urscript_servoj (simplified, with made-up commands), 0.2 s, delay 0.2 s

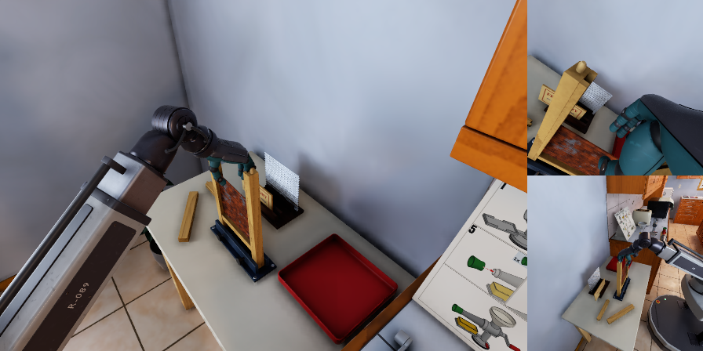R joints -5 117 55 -14 -83 22, 635 22 283, 0 1 -100, 94 -33 0, 38, tips 15 21 122, 21 74 123, 4 74 123, -13 75 119, -27 76 107. Torso joints 444. Base. Camera 229 -440 798, 57 50 -64, 64 -77 -4
servoj([-0.0889, 2.0356, 0.055, -0.2498, -1.4408, 0.3863])
rq_move(152)
set_thumb([0.015, 0.021, 0.122])
set_index([0.021, 0.074, 0.123])
set_middle([0.004, 0.074, 0.123])
set_ring([-0.013, 0.075, 0.119])
set_little([-0.027, 0.076, 0.107])
set_torso([0.444])
set_base([0.000, 0.000, 0.0000])

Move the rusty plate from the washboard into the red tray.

servoj([-0.0891, 2.0364, 0.054, -0.2502, -1.4471, 0.3841])
rq_move(151)
set_little([-0.027, 0.076, 0.108])
set_base([0.000, 0.000, -0.0005])
